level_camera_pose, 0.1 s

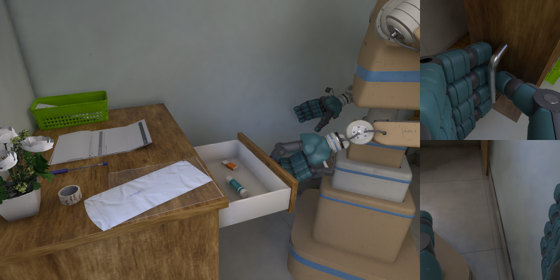R 514 536 1324, -85 50 -15, -20 -4 98, 156, tips 0 -96 181, 43 93 184, 14 93 184, -14 93 184, -43 93 184. L 203 464 754, -86 49 12, -50 -85 -16, 0, tips 0 17 179, 43 -8 182, 14 -8 182, -14 -9 183, -43 -8 182. Camera 1137, -1 44 90, 100 2 0
R629634581415550485480496598156t500500500i500500500m500500500r500500500l500500500 L551616439414549512450415484000t500500500i500500500m500500500r500500500l500500500

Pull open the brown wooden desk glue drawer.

L553616440413547517451415483000t500477489i500511495m500510495r500512495l500512495
